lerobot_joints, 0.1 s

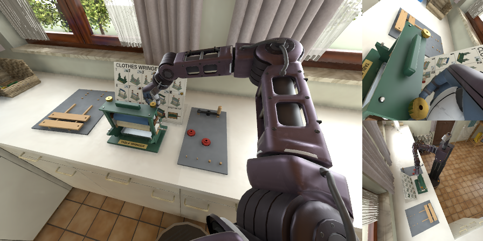R joints 115 45 -118 98 92 -44 23, 560 -138 211, -1 -1 -100, 86 52 -1, 19, tips 12 17 104, 13 62 105, 5 36 62, -8 34 55, -18 33 50. Torso joints 772. Base. Head -28 46. Camera 122 -41 561, 61 -32 -72, -47 -88 0
{"j1.pos": 115.1, "j2.pos": 45.3, "j3.pos": -118.5, "j4.pos": 98.4, "j5.pos": 92.2, "j6.pos": -43.6, "j7.pos": 23.0, "grip.pos": 24, "thumb_x.pos": 12.5, "thumb_y.pos": 17.1, "thumb_z.pos": 104.2, "index_x.pos": 12.6, "index_y.pos": 61.9, "index_z.pos": 105.4, "middle_x.pos": 4.9, "middle_y.pos": 36.1, "middle_z.pos": 61.6, "ring_x.pos": -8.0, "ring_y.pos": 33.8, "ring_z.pos": 55.3, "little_x.pos": -17.8, "little_y.pos": 33.1, "little_z.pos": 49.8, "t1.pos": 772.4, "forward.pos": 0.0, "left.pos": 0.0, "turn_left.pos": 0.0, "pan.pos": -27.9, "tilt.pos": 46.0}

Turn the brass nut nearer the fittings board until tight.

{"j1.pos": 103.1, "j2.pos": 46.3, "j3.pos": -102.4, "j4.pos": 86.7, "j5.pos": 112.4, "j6.pos": -53.4, "j7.pos": -23.0, "grip.pos": 16, "thumb_x.pos": 12.5, "thumb_y.pos": 21.1, "thumb_z.pos": 104.2, "index_x.pos": 12.6, "index_y.pos": 56.9, "index_z.pos": 105.4, "middle_x.pos": 4.9, "middle_y.pos": 36.2, "middle_z.pos": 61.9, "ring_x.pos": -7.8, "ring_y.pos": 33.4, "ring_z.pos": 55.3, "little_x.pos": -17.2, "little_y.pos": 33.2, "little_z.pos": 49.2, "t1.pos": 772.3, "forward.pos": 0.0, "left.pos": 0.0, "turn_left.pos": 0.0, "pan.pos": -27.9, "tilt.pos": 46.0}
